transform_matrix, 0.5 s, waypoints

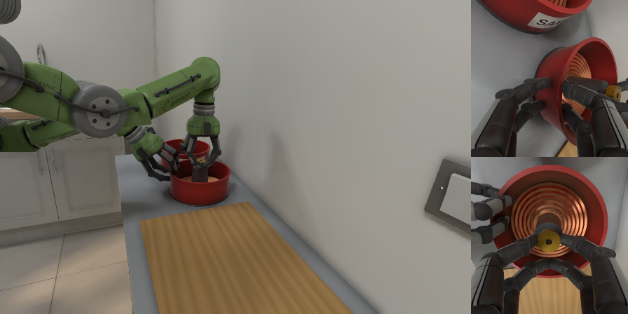R 562 119 983, 0 0 -100, 100 2 0, 25, tips 19 -21 146, 18 20 146, -18 5 141, -18 -7 141. L 479 179 933, 62 2 -78, 73 -37 57, 4, tips 18 14 146, 18 -6 145, -18 -13 145, -18 6 146. Base. Camera 398 -603 1293, 32 88 -36, 94 -32 7
right matrix: -0.019 1.000 -0.004 0.562 1.000 0.019 0.003 0.119 0.003 -0.004 -1.000 0.983; gripper: 0.025; thumb: 0.019 -0.021 0.146; index: 0.018 0.020 0.146; middle: -0.018 0.005 0.141; ring: -0.018 -0.007 0.141
left matrix: 0.279 0.730 0.624 0.479 0.928 -0.371 0.020 0.179 0.246 0.573 -0.781 0.933; gripper: 0.004; thumb: 0.018 0.014 0.146; index: 0.018 -0.006 0.145; middle: -0.018 -0.013 0.145; ring: -0.018 0.006 0.146
base: 0.000 0.000 0.000

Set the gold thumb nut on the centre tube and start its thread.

right matrix: 0.068 0.998 -0.004 0.560 0.998 -0.068 0.001 0.120 0.001 -0.005 -1.000 0.983; gripper: 0.010; thumb: 0.019 -0.007 0.140; index: 0.018 0.000 0.139; middle: -0.018 -0.001 0.138; ring: -0.018 -0.001 0.139
left matrix: 0.275 0.724 0.632 0.479 0.930 -0.366 0.015 0.178 0.243 0.584 -0.775 0.934; gripper: 0.000; thumb: 0.019 0.001 0.141; index: 0.018 0.016 0.132; middle: -0.018 0.008 0.135; ring: -0.018 -0.011 0.137
